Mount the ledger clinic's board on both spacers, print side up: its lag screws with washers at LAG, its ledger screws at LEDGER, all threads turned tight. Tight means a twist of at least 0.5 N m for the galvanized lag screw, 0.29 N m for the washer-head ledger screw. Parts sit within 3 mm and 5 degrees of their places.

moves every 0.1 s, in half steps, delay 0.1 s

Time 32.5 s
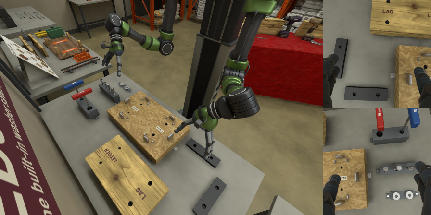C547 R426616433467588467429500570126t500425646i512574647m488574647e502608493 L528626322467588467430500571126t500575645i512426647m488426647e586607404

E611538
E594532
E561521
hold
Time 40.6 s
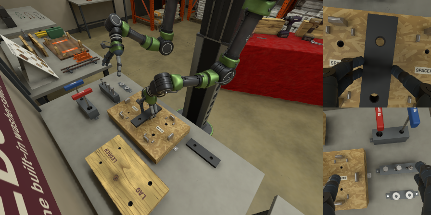C547 R426616433467588467429500570126t500425646i512574647m488574647e502608493 L476651381484597483429500570045t500532645i512470647m488470646e577607413

L405498615
L417498601
L434498581
L456498558
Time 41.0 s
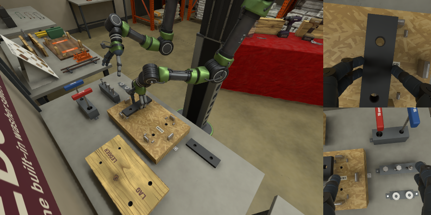C547 R426616433467588467429500570126t500425646i512574647m488574647e502608493 L462652398484597483429500570045t500532645i512470647m488470646e568605415

hold
hold
hold
L501496501
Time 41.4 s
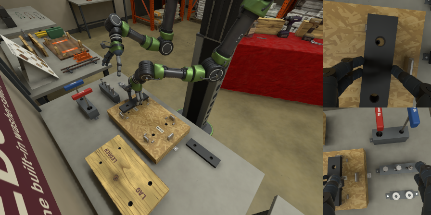C547 R426616433467588467429500570126t500425646i512574647m488574647e502608493 L457652403484597483429500570045t500532645i512470647m488470646e564604416

hold
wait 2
L503514497496498499500
L501532496493496496500
L501546496
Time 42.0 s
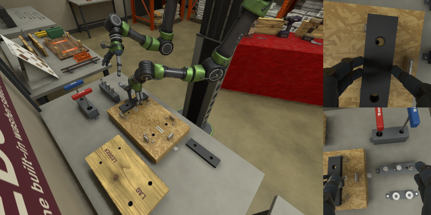C547 R426616433467588467429500570126t500425646i512574647m488574647e502608493 L457652403483597483429500570045t500532645i512470647m488470646e564604416

L501550496
L501544499497498500500
L504536499
L504524501
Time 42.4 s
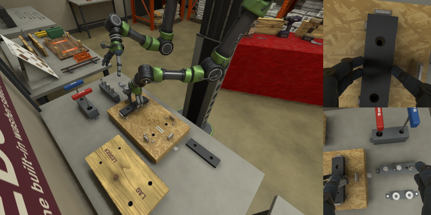C547 R426616433467588467429500570126t500425646i512574647m488574647e502608493 L457659402486597480427503569045t500532645i512470647m488470646e563604416

L503512500
hold
hold
hold
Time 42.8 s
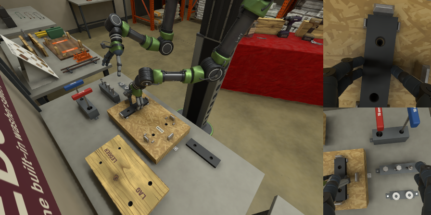C547 R426616433467588467429500570126t500425646i512574647m488574647e502608493 L457662402485597479427504568045t500532645i512470647m488470646e563604416

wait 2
R500480497497504503500 Lt500493499i500507498m500506499
R499458493496506504500 L503498500t500499500i500501500m500501500
R493426487491512508500 Lt500501500i500499500m500499500
R489402480490516513500 L503494500t500502500i500497500m500497500
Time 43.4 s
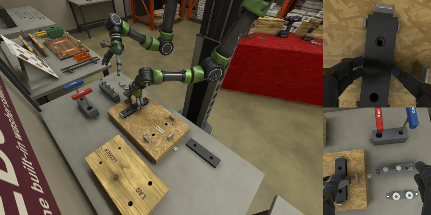C547 R425614432466588466430500571126t500425646i512574647m488574647e501608493 L457662402485597479427504568046t500532645i512470647m488469646e563604416

R485382476487520515500 L503474500t500503500i500496500m500496500
R486372474487522515500 L506452497t500506500i500492500m500494500
R486372474487522515500 L520428486500496500500t500509500i500490500m500491500
R488380476487522515500 L541416471500490500500t500507500i500492500
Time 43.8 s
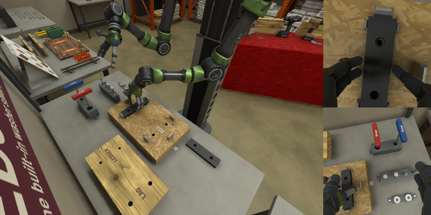C547 R423598429457583465437500577126t500425646i512574647m488574647e496607490 L457660402486597479427504568053t500536645i512466647m488465646e564604416

R492400480489518514500 L570424448501482501500
R494424486491512511500 L596440432501476501500
R497452491496508507500 L611454419501472501500
L620460414500470500500
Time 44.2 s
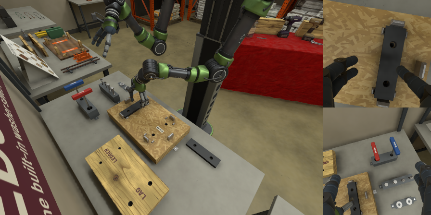C547 R420582426448578465445500583126t500425646i512574647m488574647e489605486 L465648396486597479422503563067t500543645i512458647m488458646e570606416

R501490499 L620464411500470500500
L621464409500470500500
L621466409500470500500
L623464411500470500500
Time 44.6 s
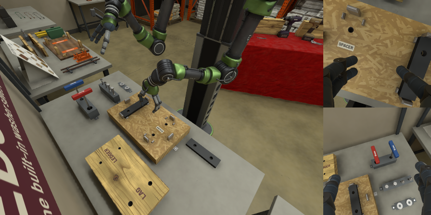C547 R420579425446577466447500584126t500425646i512574647m488574647e488604484 L483642382489597478414502550067t500543645i512458647m488458646e583608417

L623466411500468500500
L621464412500468500500
L623466411500468500500
L621466409500470500500
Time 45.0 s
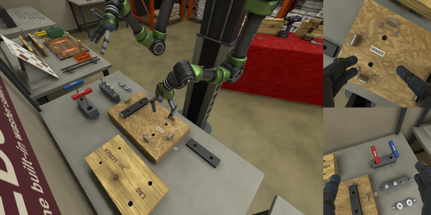C547 R420579425446577466446500584126t500425646i512574647m488574647e488604485 L501637368492597477407501536067t500543645i512458647m488458646e591608420

L621466409500470500500
L620466411500470500500
L621464409500468500500
L620464411500468500500
